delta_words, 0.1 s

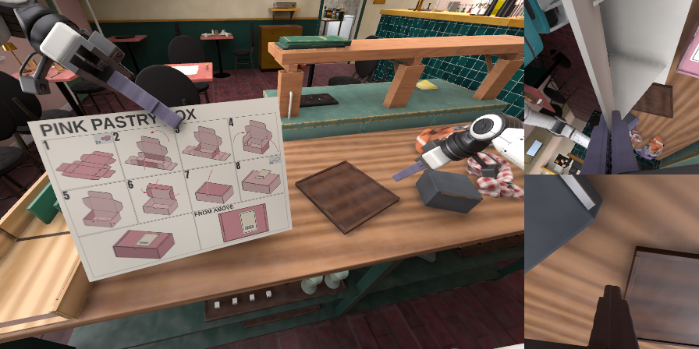R 460 450 487, -21 90 37, -87 0 -49, 0. L -162 168 336, 77 62 -14, -25 50 83, 2. Base. Head -12 42. Camera 511, 0 67 74, 100 0 0

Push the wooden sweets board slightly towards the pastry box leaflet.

R right 0 tipaway 0 L right 29 up 1 away 15 cw 5 close 2 B500500500
